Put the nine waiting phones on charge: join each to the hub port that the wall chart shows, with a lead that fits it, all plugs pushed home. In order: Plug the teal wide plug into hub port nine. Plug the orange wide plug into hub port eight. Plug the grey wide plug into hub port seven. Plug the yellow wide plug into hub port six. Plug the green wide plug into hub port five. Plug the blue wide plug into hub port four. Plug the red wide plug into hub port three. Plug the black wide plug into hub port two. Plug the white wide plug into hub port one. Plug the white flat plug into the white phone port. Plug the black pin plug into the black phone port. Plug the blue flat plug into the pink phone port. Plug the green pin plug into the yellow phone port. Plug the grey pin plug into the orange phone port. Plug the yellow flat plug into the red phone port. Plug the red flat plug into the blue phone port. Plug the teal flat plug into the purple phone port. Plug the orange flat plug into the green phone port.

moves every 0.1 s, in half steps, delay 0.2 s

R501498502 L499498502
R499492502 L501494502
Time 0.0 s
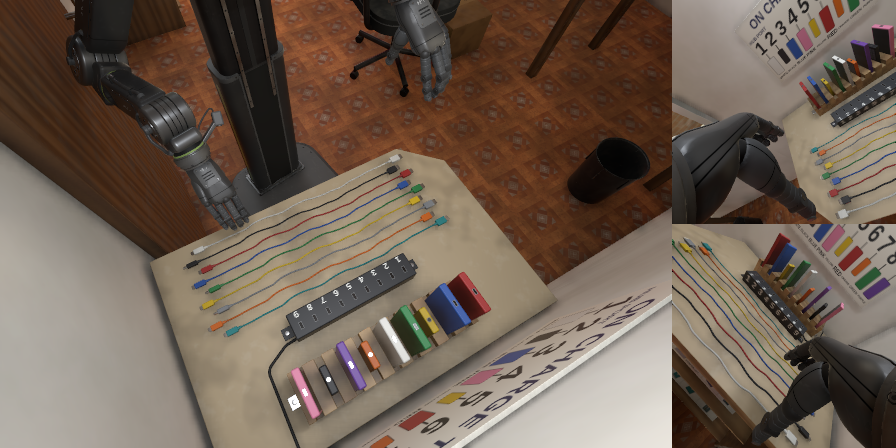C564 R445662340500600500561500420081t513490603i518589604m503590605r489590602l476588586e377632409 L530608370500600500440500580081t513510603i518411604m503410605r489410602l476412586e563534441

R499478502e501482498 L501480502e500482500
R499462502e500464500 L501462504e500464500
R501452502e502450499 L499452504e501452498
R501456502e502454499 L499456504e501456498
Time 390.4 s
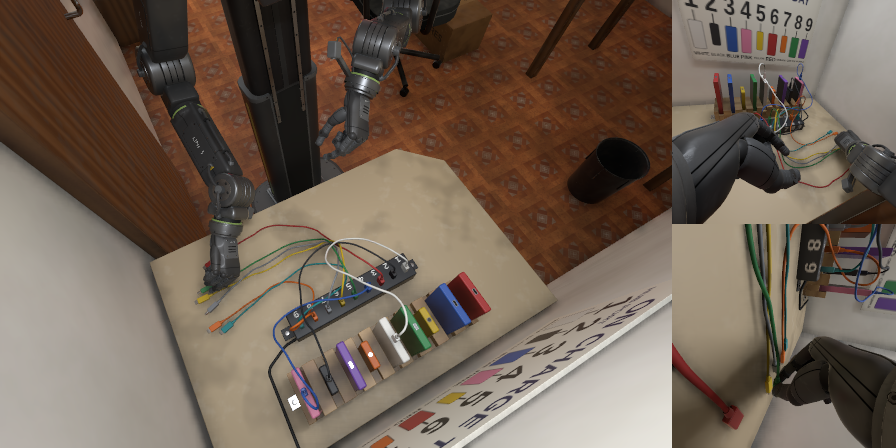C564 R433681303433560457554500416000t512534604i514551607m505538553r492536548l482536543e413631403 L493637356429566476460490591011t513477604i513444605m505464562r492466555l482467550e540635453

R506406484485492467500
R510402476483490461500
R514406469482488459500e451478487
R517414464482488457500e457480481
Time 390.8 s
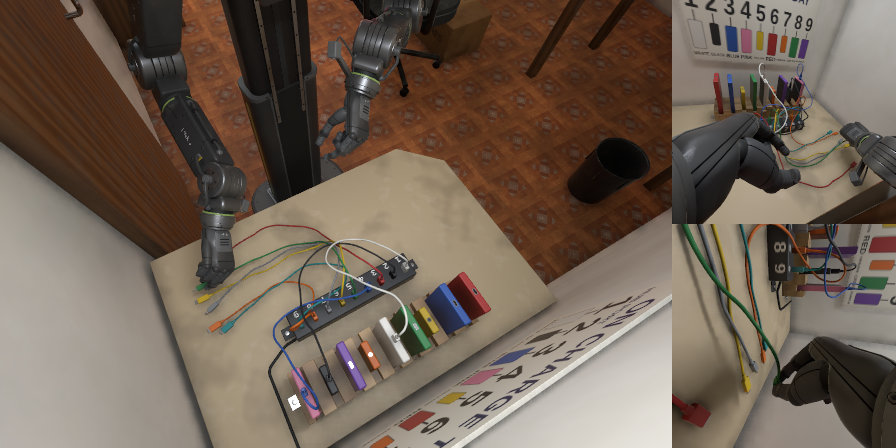C564 R434671302441565452555489417000t512534604i514551607m505538553r492536548l482536543e408629404 L493637356429566476460490591011t513477604i513444605m505464562r492466555l482467550e540635453

R518420460482488457500
R520426459484486457500
R523430456484486459500
R535430455486486458500
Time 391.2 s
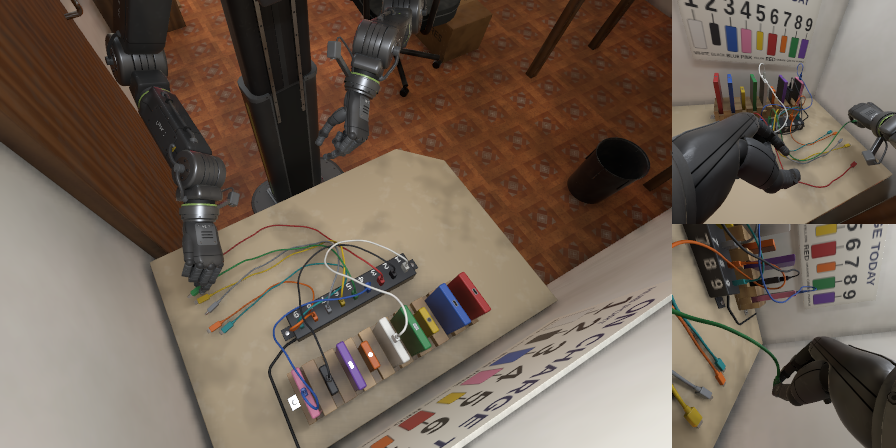C564 R437656296462572442555467423000t512534604i514551607m505538553r492536548l482536543e401625402 L493637356429566476460490591011t513477604i513444605m505464562r492466555l482467550e540636453

R549426453490486457500
R570424452495486460500
R587422453502488462500
R601426459508490469500
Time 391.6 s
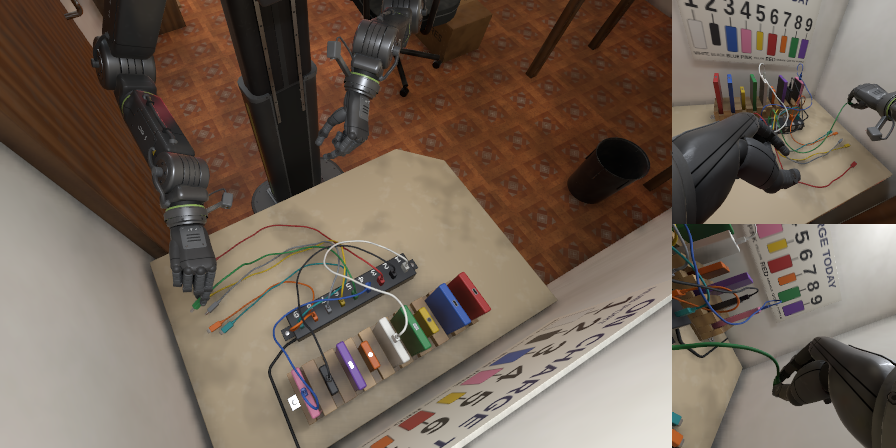C564 R443644287485574434551448431000t512534604i514551607m505538553r492536548l482536543e397624395 L493637356429566476460490591011t513477604i513444605m505464562r492466555l482467550e540636453

R611432465514490475500
R617438472517492481500
R620442475521492486500
R623444478523492487500
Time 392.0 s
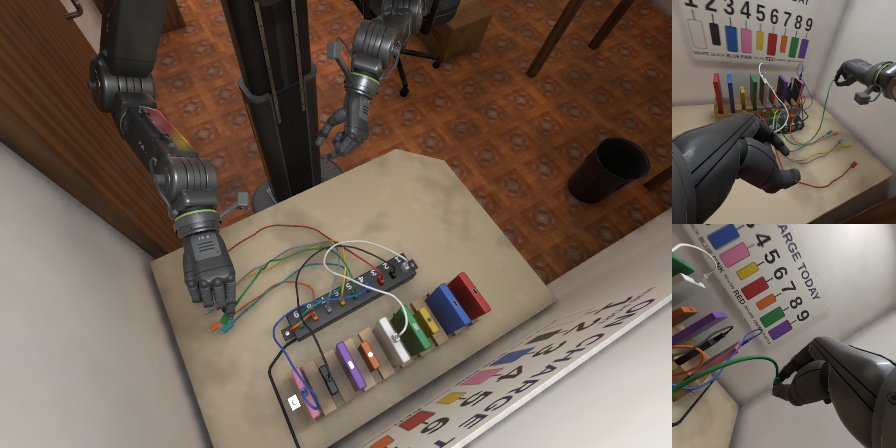C564 R459632279504577436544441432000t511534604i514551607m505538553r492536548l482536543e400624381 L493637356429566476460490591011t513477604i513444605m505464562r492466555l482467550e540636453

R626446481525492491500
R626450483527494492500
R629452485528494496500
R632456488530494496500
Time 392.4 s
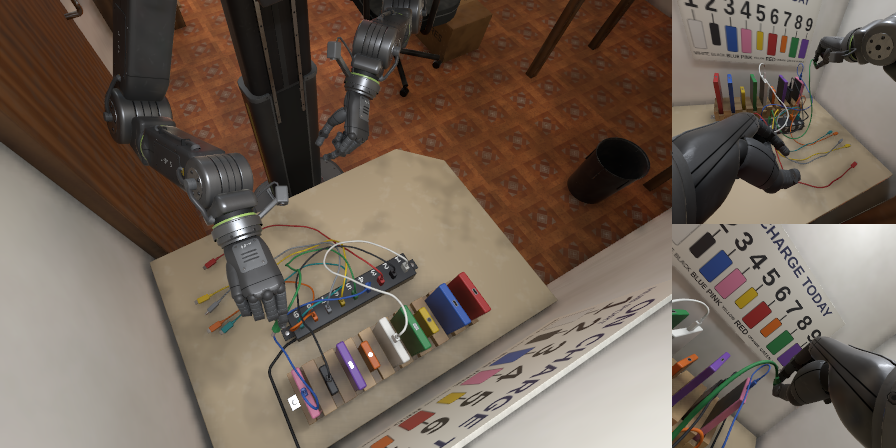C564 R480623275512584447542447426000t511534604i514550607m505538553r492536548l482536543e412625363 L493637355429566476460490591011t513477604i513444605m505464562r492466555l482467550e540636453

R632460490531494498500
R633468492532494497500
R635478493534494497500
R634494498536494496500
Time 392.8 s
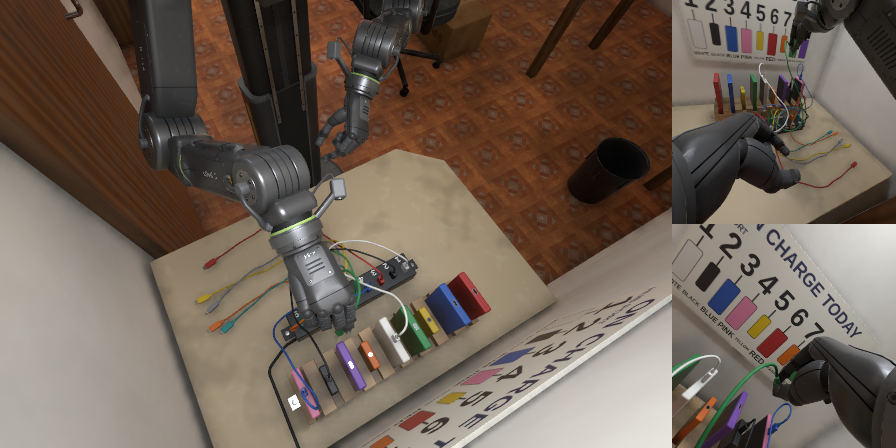C564 R502617272516591462543459420000t511534604i514550607m505538553r492536548l482536543e432621349 L493637356429566476460490591011t513477604i513444605m505464562r492466555l482467550e540636453

R632514505538494496500e614448468
R620544512540494495500e584452474
R603570521538496494500e557460480
R574596527533498493500e528478490
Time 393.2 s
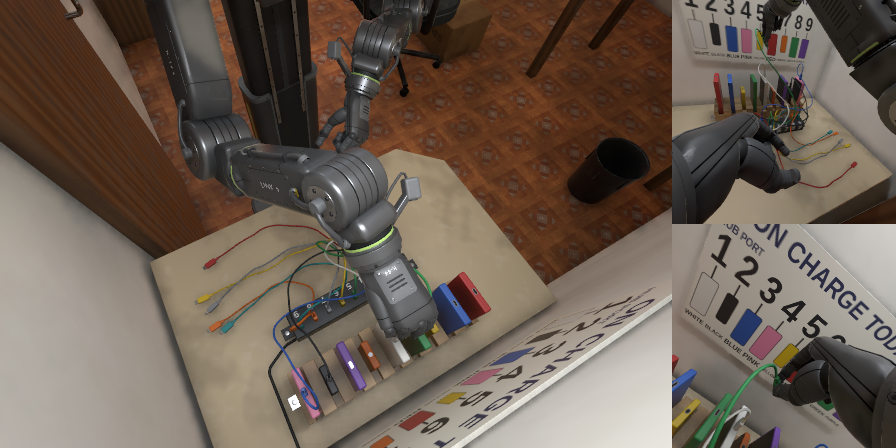C564 R524615271519597483545476414000t511534604i514550607m505538553r492536548l482536543e453614340 L493637356429566476460490591011t513477604i513444605m505464562r492466555l482467550e540636453

R548610530529498494500e507492496
R523612531524498495500e495508505
R506604529517500495500
R497590526513500496500
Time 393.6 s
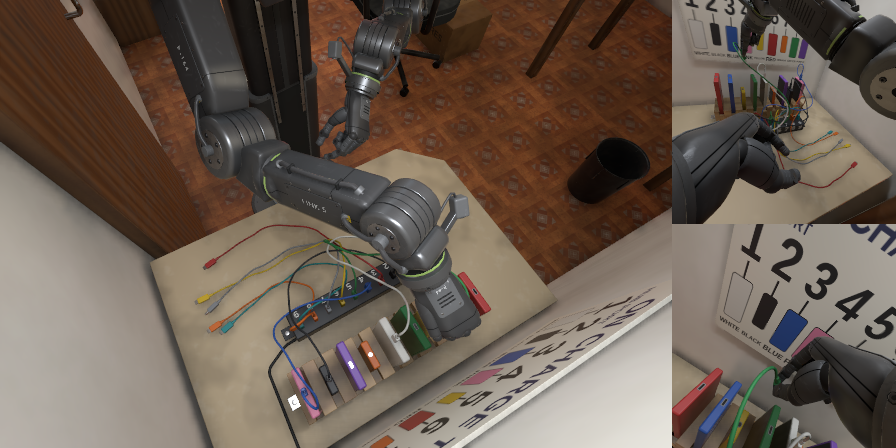C564 R539629275522597503546492412000t511534604i514550607m505538553r492536548l482536543e460609338 L494637356429566476460490591011t513477604i513444605m505464562r492466555l482467550e540635453

R494574522
R494546516506500498500t504515494r499501499l500500499
hold
hold
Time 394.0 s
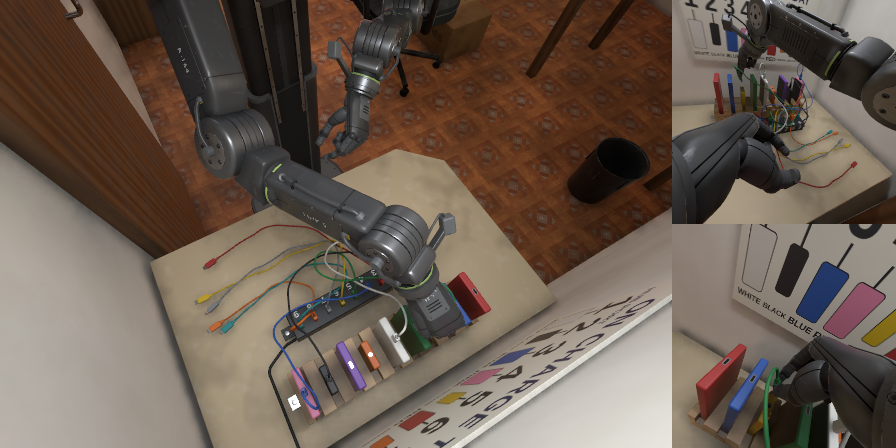C564 R540645279524596512547499412000t511534604i514550607m505538553r492536548l482536543e459612340 L493637356429566476460490591011t513477604i513444605m505464562r492466555l482467550e540636453

hold
hold
R499500502498510499500t505515495i502483494
R497500505495522495500
R497502505492530494500t504514495i501484494e494516514
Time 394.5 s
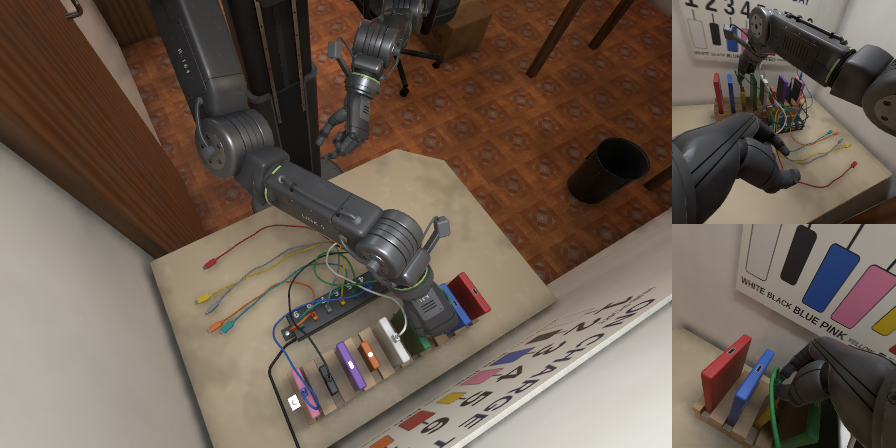C564 R540648280525596513547500412000t511534605i514550607m505538553r491536547l481536542e458613341 L493637356429566476460490591011t513477604i513444605m505464562r492466555l482467550e540636453

R498502507492532492500e491512511
R497504505492530494500t503514495i502485495
R497508505494526493500
R499508504t502514495i502486495
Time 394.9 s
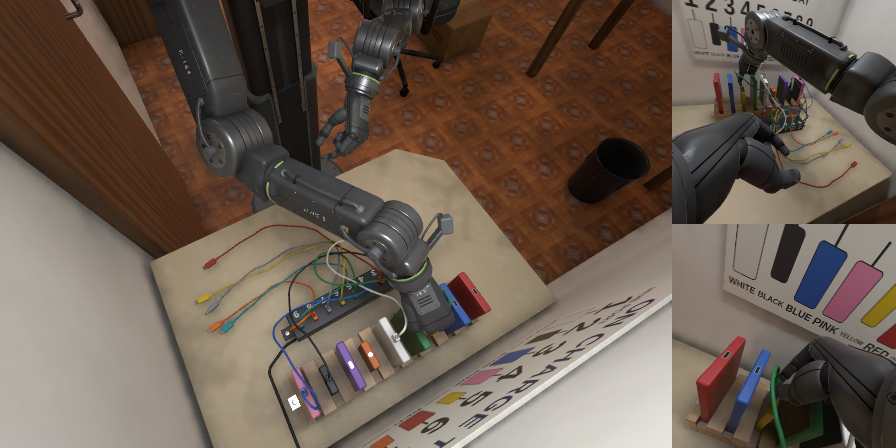C564 R539648280529596506533496406000t513533605i513550606m505538553r491536547l481536542e457615343 L493637356429566476460490591011t513477604i513444605m505464562r492466555l482467550e540636453

R499506502498508499500
R496504501497504505500
R494502500497502511500
R491502498496502516500
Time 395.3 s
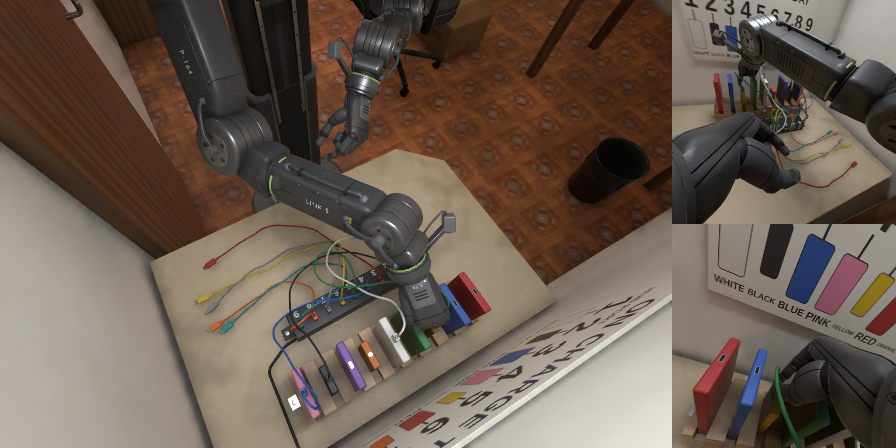C564 R539650280532595500522493403000t513533605i513550606m505538553r491536547l481536542e457617345 L493637356429566476460490591011t513477604i513444605m505464562r492466555l482467550e540635453

R491502496495502520500
R493502496495502520500
R493500496495500520500t500514495
R491502498497500518500
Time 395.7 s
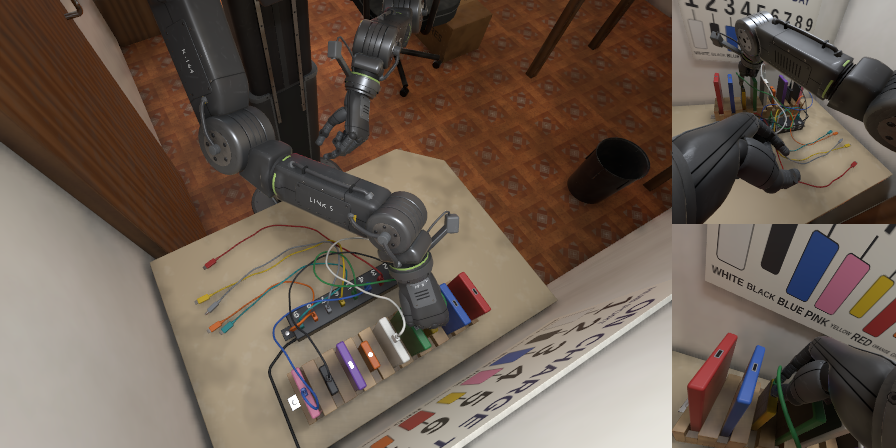C564 R538650280525597498522492403000t513533605i513550606m505538553r491536547l481536542e458616345 L494637356429566476460490591011t513477604i513444605m505464562r492466555l482467550e540635453

R491502498497500518500
R496502499
R501502502
R503504503
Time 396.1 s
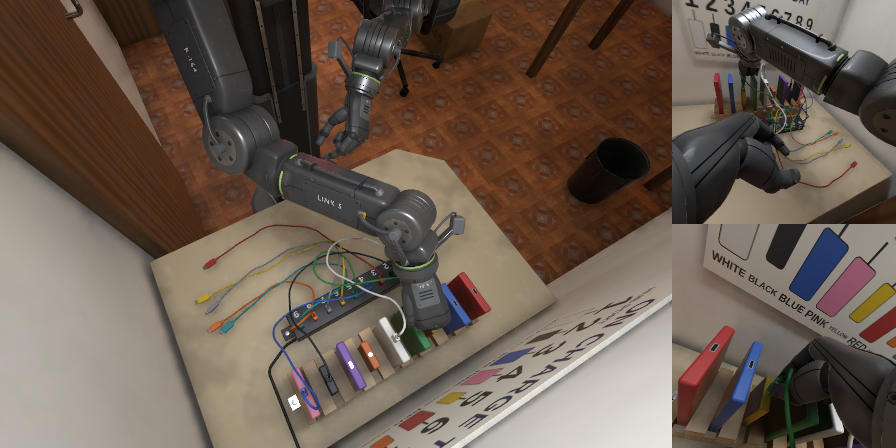C564 R537650279515599495522492403000t513533605i513550606m505538553r491536547l481536542e461615344 L494637356429566476460490591011t513477604i513444605m505464562r492466555l482467550e540635453

R504504505
hold
R501504504
hold
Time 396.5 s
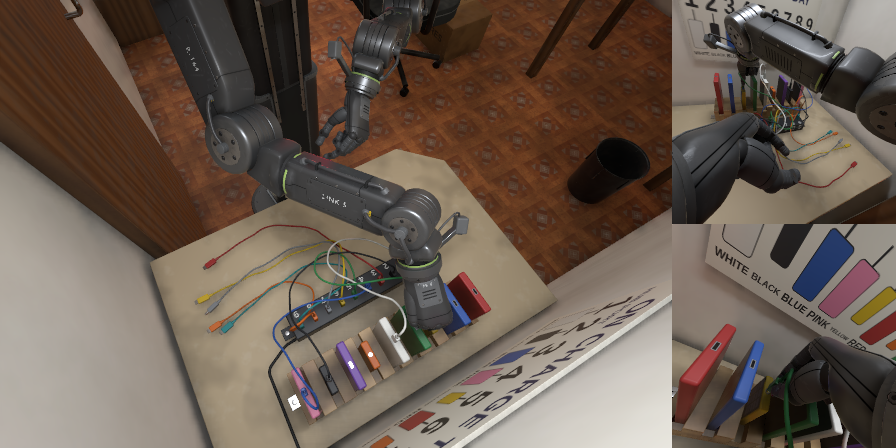C564 R537650279512599495522492403000t512533605i513550606m505538553r491536547l481536542e462614344 L494637356429566476460490591011t513477604i513444605m505464562r492466555l482467550e540635453

hold
hold
R496504501t502515495i503483494
R496506501t502520492i504479491
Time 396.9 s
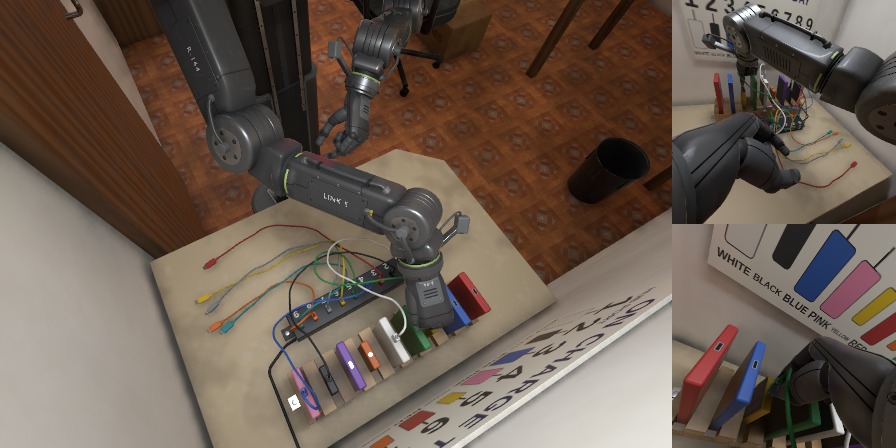C564 R538650279512599495522492403000t512533605i513550606m505538553r491536547l481536542e462614344 L494637356429566476460490591011t513477604i513444605m505464562r492466555l482467550e540635453

R496508501i504478491
R496510501
R497510503
R497512503
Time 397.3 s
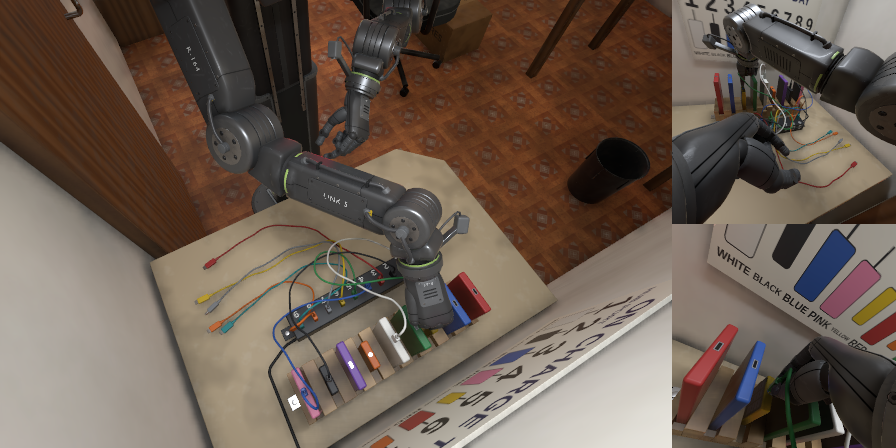C564 R538651279512599495522492403000t513533605i513550606m505538553r491536547l481536542e462614344 L494637356429566476460490591011t513477604i513444605m505464562r492466555l482467550e540635453

hold
hold
hold
R498510501t503528486i505471485
